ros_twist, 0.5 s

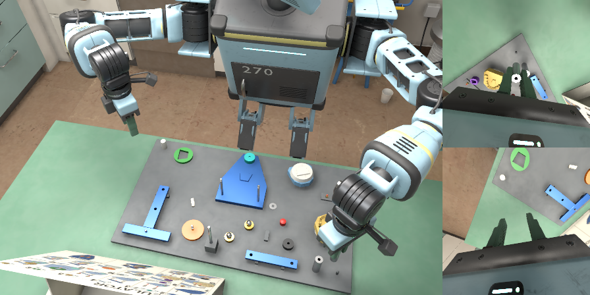R 411 -342 1084, 0 0 -100, 71 70 0, 43. L 619 220 1013, 1 0 -100, 70 -71 0, 17. Base. Camera 1042 96 1843, -61 -18 -77, -23 97 -5

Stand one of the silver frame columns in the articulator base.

right_twist: {linear: {x: 0.000, y: 0.000, z: 0.000}, angular: {x: 0.00, y: 0.00, z: 0.00}}
right_gripper: {position: 0.043}
left_twist: {linear: {x: -0.121, y: -0.174, z: 0.056}, angular: {x: 0.00, y: 0.00, z: 0.00}}
left_gripper: {position: 0.011}
cmd_vel: {linear: {x: 0.000, y: 0.000}, angular: {z: 0.000}}
